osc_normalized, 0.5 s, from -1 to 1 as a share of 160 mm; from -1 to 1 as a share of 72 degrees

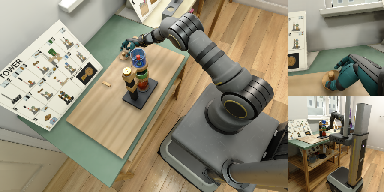R 647 -43 801, 20 76 -62, 97 -26 0, 26, tips 13 12 105, 12 67 106, 5 36 62. Base. Camera 137 320 1486, 33 -29 -90, -77 -64 -8

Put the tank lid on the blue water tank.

[-0.001, 0.008, -0.002, 0.000, 0.000, 0.000, 0.47, 0.004, 0.030, 0.000, 0.000, -0.028, 0.000, 0.000, 0.000, 0.000, 0.000, 0.000, 0.000]
